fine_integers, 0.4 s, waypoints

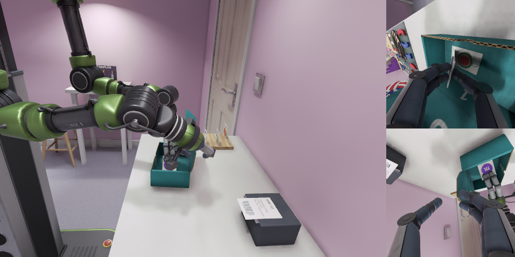R 541 -181 1009, 37 61 -70, -86 52 0, 32, tips 0 -25 146, 12 24 147, -12 24 147. L 470 -11 887, 3 -67 -75, 15 74 -66, 0, tips 0 8 145, 12 -8 146, -12 -9 146. Base. Camera 455 -700 1304, 12 91 -39, 99 -10 7
54122,-18145,100879,-11832,20959,4907,3162,0,-2497,14570,1152,2386,14699,-1151,2364,14668,46988,-1085,88664,1899,28519,-10843,0,0,822,14515,1152,-809,14609,-1151,-895,14630,0,0,0

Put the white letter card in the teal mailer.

54124,-18175,100868,-11752,21053,4898,3175,0,-2444,14528,1152,2359,14710,-1152,2358,14674,46788,-451,86838,1863,28921,-9560,359,0,897,14497,1151,-1002,14566,-1152,-1110,14633,-1,-25,2
